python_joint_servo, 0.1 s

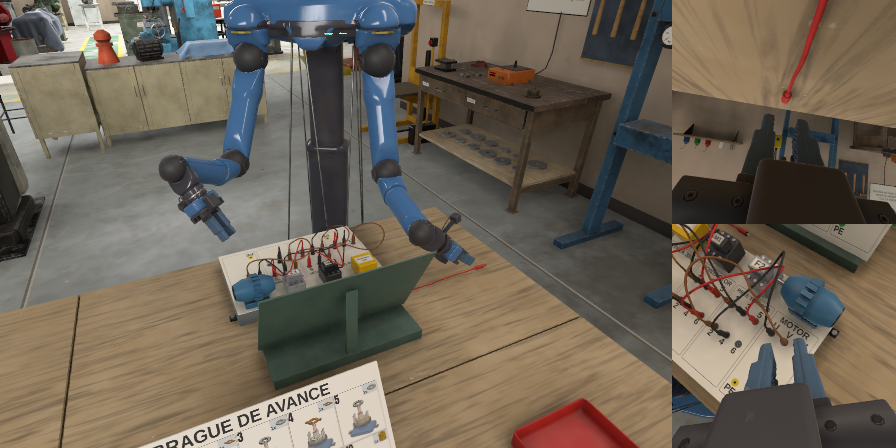R joints 6 28 88 40 -108 -70, 608 -137 214, 12 60 -79, 98 -19 0, 20. L joints 23 16 72 -52 -97 -82, 398 543 61, -44 66 -61, -83 -55 0, 21. Torso joints 781. Base. Camera 1542 363 846, -84 -17 -51, -19 98 -2
right.servo_j([0.110, 0.493, 1.540, 0.697, -1.885, -1.216])
right.gripper.move(0.020)
left.servo_j([0.410, 0.282, 1.253, -0.900, -1.687, -1.433])
left.gripper.move(0.021)
torso.move(0.781)
base.move(0.000, 0.000, 0.000)

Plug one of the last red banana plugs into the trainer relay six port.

right.servo_j([0.110, 0.493, 1.540, 0.697, -1.884, -1.216])
left.servo_j([0.414, 0.282, 1.248, -0.900, -1.680, -1.432])
